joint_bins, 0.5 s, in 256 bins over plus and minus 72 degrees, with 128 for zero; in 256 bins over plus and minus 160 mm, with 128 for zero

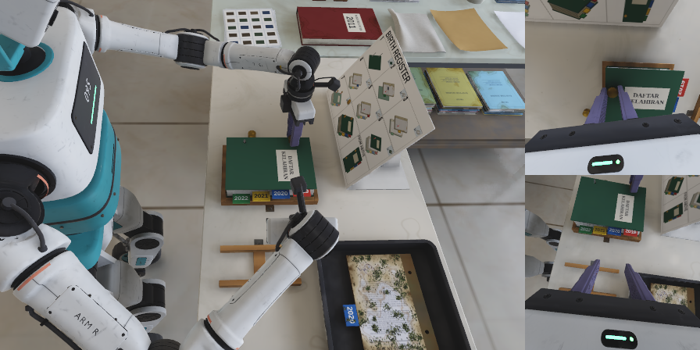R joints 54 46 -46 93 -92 85 -46, 509 -179 923, 7 50 -87, 99 -14 0, 60. L joints 65 10 -50 57 -130 102 37, 592 125 873, 1 0 -100, 5 -100 0, 25. Torso joints 371. Base. Camera 346 -534 1656, 14 56 -81, 98 -18 5

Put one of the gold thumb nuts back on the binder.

128 128 128 128 128 128 128 119 131 130 120 127 136 124 81 39 128 128 128 128
